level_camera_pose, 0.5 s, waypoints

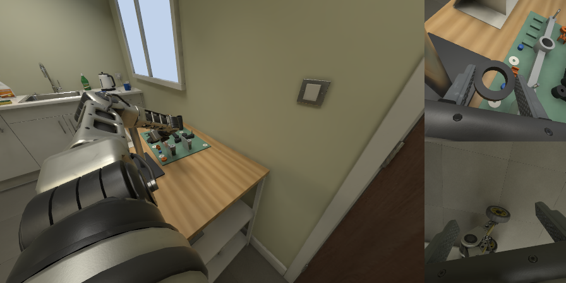R 336 502 -465, 0 100 0, -42 0 -91, 110. L -316 370 678, -66 59 46, 57 0 82, 56. Base. Head 55 30. Camera 1293, 0 50 87, 100 0 0
R584626134500600500458500409110 L421592419434559546557500582056 B500500500 E500500

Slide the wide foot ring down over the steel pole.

R584626134500600500458499409110 L421593420433559546557500582046 B483501492
